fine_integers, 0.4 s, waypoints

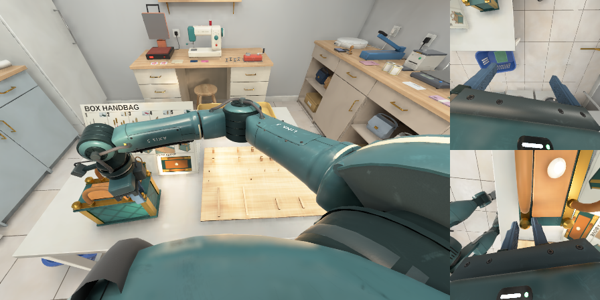R 429 64 151, -1 0 -100, 99 -13 -1, 27. L 431 470 426, 1 -1 -100, -78 63 -1, 110. Base. Head -29 46. Camera 100 -39 583, 61 -34 -72, -49 -87 0
42926,6420,15068,-23643,-20654,92,2699,43116,46951,42564,-13472,28335,-131,11000,0,0,0,-5096,8013

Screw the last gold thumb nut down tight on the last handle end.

42918,6390,15121,-11162,-29282,92,2699,43153,46892,42554,-13471,28334,-128,11000,12,30,1,-5078,8010
